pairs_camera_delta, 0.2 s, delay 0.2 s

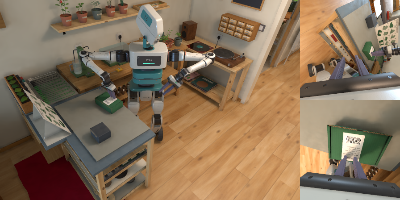R -333 -30 1923, 12 62 77, -78 -42 46, 26. L 106 -66 1853, -71 62 33, -67 -47 -57, 40. Base. Camera 1307, 5 -77 -63

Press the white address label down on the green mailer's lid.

R: position x=-3 y=-20 z=-94 rotation rx=+0.0 ry=+0.1 rz=+0.1 grip=+44 | L: position x=+0 y=+0 z=+0 | base forward=+0 left=+0 turn_left=+0.0
